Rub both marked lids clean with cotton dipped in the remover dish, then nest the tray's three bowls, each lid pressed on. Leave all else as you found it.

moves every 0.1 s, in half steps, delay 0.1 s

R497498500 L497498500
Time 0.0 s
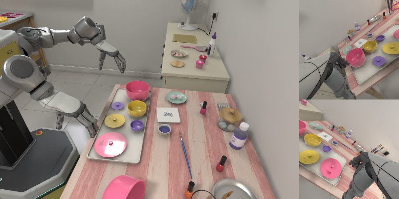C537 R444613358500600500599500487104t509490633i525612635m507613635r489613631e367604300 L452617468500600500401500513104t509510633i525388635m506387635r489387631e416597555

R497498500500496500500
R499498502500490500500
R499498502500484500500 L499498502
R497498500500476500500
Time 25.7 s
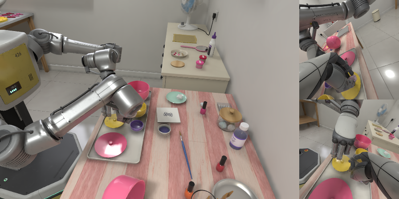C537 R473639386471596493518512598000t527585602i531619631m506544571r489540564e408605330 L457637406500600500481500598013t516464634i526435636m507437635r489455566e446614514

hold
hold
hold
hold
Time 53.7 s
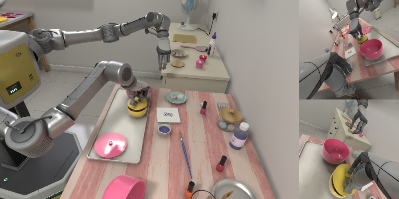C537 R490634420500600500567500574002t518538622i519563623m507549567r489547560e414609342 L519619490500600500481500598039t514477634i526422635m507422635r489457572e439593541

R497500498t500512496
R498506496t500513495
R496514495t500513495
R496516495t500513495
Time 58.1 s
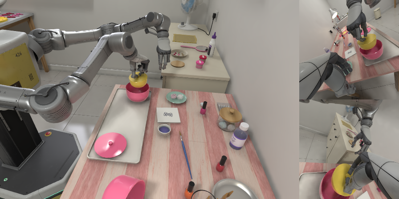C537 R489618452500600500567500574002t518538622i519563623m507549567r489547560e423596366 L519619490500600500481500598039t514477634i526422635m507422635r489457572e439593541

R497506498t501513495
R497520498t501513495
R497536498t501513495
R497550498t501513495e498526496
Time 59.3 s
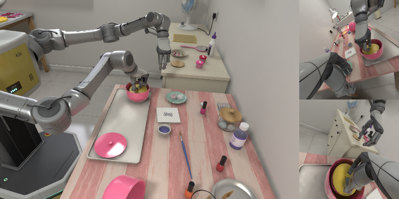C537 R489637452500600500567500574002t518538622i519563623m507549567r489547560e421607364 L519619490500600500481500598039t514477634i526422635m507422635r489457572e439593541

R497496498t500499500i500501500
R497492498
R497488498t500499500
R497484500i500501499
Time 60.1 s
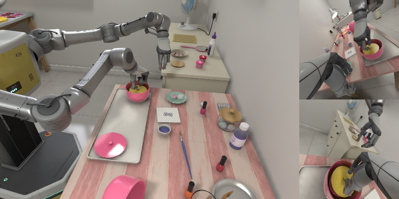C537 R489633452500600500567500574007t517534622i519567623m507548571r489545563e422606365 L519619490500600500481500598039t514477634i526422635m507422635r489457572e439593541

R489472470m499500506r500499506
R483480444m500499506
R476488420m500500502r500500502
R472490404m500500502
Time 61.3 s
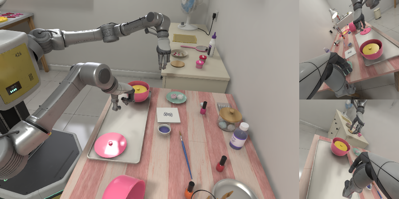C537 R476627403501600500568499573014t516529622i518572623m507547580r489543571e403608323 L519619490500600500481500598039t514477634i526422635m507422635r489457572e439593541

R471536402
R471542406
R474542416
R477538428
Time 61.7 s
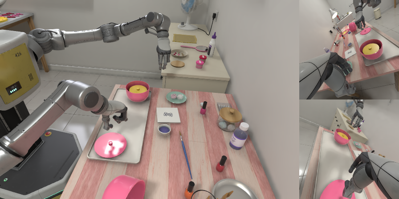C537 R469636381500600500568500573014t516529622i518572623m507547580r489543571e390612310 L519619490500600500481500598039t514477634i526422635m507422635r489457572e439593541

R483526444500502500500
R487518459
R493512475
R497504490
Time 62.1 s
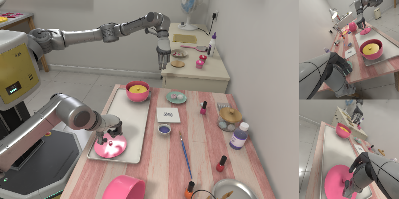C537 R466641370500600500569499573014t516529622i518572623m507547580r489543571e380615303 L519619490500600500481500598039t514477634i526422635m507422635r489457572e439593541

hold
hold
R498512499
R498526499
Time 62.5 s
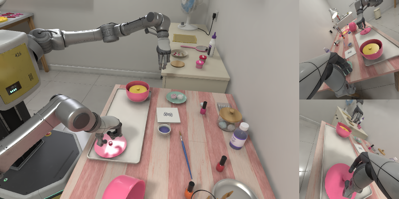C537 R466642369500600500569500573014t516529622i518572623m507547580r489543571e380615302 L519619490500600500481500598039t514477634i526422635m507422635r489457572e439593541

R497530500
R497524500
R497514500
hold
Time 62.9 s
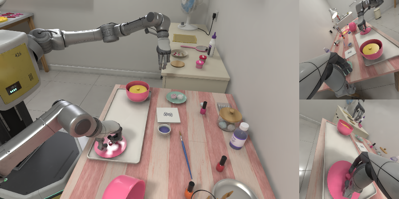C537 R466648369500600500569500573014t516529622i518572623m507547580r489543571e379618303 L519619490500600500481500598039t514477634i526422635m507422635r489457572e439593541

hold
Rt500502500i500499500
Rt501505500i501495500
hold
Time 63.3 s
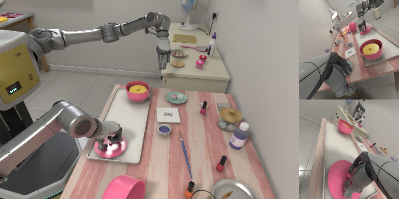C537 R466648369500600500569500573013t516530622i518572624m507547580r489543571e378618303 L519619490500600500481500598039t514477634i526422635m507422635r489457572e439593541

Rt501505500i501495500
Rt501505500i500495500
Rt501505500i500495500
Rt500502500i500495500
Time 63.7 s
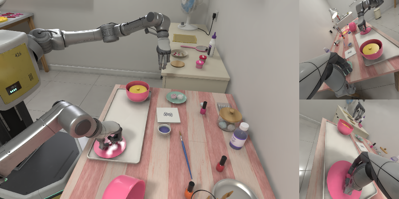C537 R466648369500600500569500573004t517536622i519566624m507547580r489543571e379618303 L519619490500600500481500598039t514477634i526422635m507422635r489457572e439593541

Rt500504499i501496498r500500499
Rt501509496i502491495m500500497r500500497
Rt501514494i502487492
R499496502t501513495i502488494m500500496r500500497
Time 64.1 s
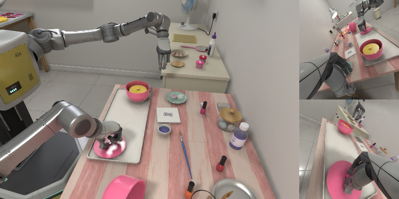C537 R466648369500600500569500573002t518537622i519564623m507547578r489543569e379618303 L519619490500600500481500598039t514477634i526422635m507422635r489457572e439593541

R501482506t501514495m500500497r500500497
R502466514t500509497i501492497m500500497r500500497
R508452535t500506499i501495499m500500497r500501497
R513446558t500505498i501495498m500500497r500501497
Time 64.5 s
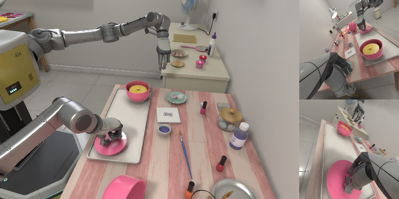C537 R467644371500600500569500573001t518538622i519563623m507547574r489544566e380617303 L519619490500600500481500598039t514477634i526422635m507422635r489457572e439593541

R519438577t500505498m500500497r500501497
R522434584t500506498m500500497r500501497
R521434588
R522438591t500506498m500501497r500501498
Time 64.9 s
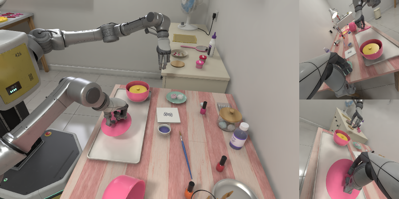C537 R471631387500600500569500573001t518538622i519563623m507547570r489545562e392611311 L519619490500600500481500598039t514477634i526422635m507422635r489457572e439593541

R524452595
R526470599
R527486604t500506498i501495498r500501500
R526494606t500508497i501493497
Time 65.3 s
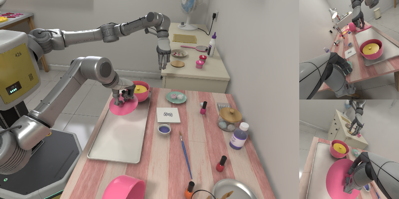C537 R477623408499600500569501573001t518538622i519563623m507548568r489546560e405605325 L519619490500600500481500598039t514477634i526422635m507422635r489457572e439593541

R528502607t500509497i501492497
R526508606t501511496i502491496
R526514606t501512495i502490495
R525514600t501513495i502488494e531496588
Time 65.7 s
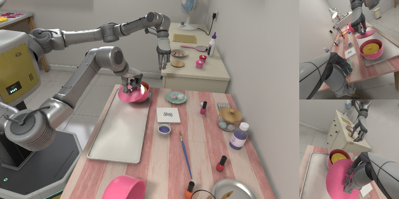C537 R483624431499600500569501573001t518539622i519563624m507548568r489547560e416603343 L519619490500600500481500598039t514477634i526422635m507422635r489457572e439593541

R524514588t501513495e524494578
R518512571t501514495i502487494
R512508552t501514495
R508506535t501514494
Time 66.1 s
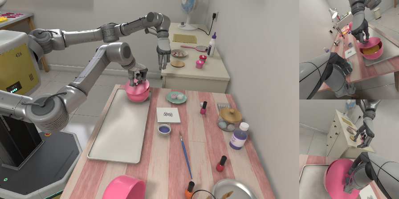C537 R488627449499600500569501573001t518539623i519563624m507548568r489547560e421602360 L519619490500600500481500598039t514477634i526422635m507422635r489457572e439593541

R503502517t501512495i502489495
Rt500508497i501493497
R498498499t500506498i501494498
Rt500506497
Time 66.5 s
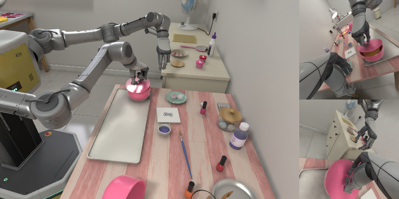C537 R489627452500600500569500573001t518539622i519563624m507548568r489547560e422602365 L519619490500600500481500598039t514477634i526422635m507422635r489457572e439593541

Rt500506497
R500496497496500502500t500507497
R501492498490500503500
R502492501485500507500
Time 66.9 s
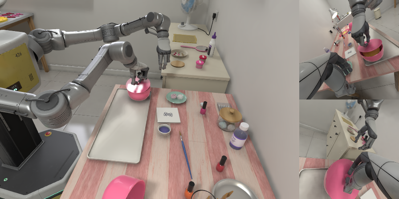C537 R489627452499600498569502573001t518538622i519563624m507548568r489547560e422601365 L519619490500600500481500598039t514477634i526422635m507422635r489457572e439593541

R500494503483500507500t500507497i501495497
R500496507483500507500t500508497i501494497
R502496511484500506500t500507498i501495498
R502498514487500505500t500507498i501495498
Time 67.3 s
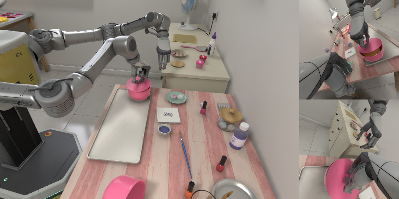C537 R490627453493599486568515572001t518538622i519563624m507548568r489547560e424595372 L519619490500600500481500598039t514477634i526422635m507422635r489457572e439593541

R502498511490500503500t500507498
R501498506494500501500t500507497
R498498499t500507497
Rt500507497
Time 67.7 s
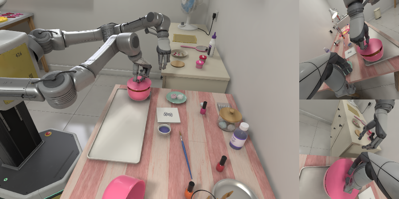C537 R491627455491598480568521570001t518538623i519563624m507548568r489547560e424591379 L519619490500600500481500598039t514477634i526422635m507422635r489457572e439593541

Rt500507497
R497500500t500507497
R496506499t500507497
R496514499t500507497
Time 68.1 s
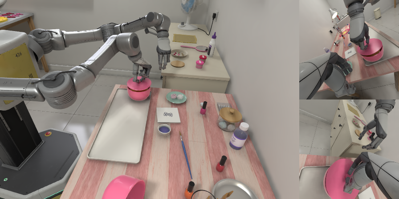C537 R491627455491598480568521570001t518538622i519563624m507548568r489547560e424591379 L519619490500600500481500598039t514477634i526422635m507422635r489457572e439593541

R496516499t500507497
R497514500t500507497
Rt500507497
Rt500507498
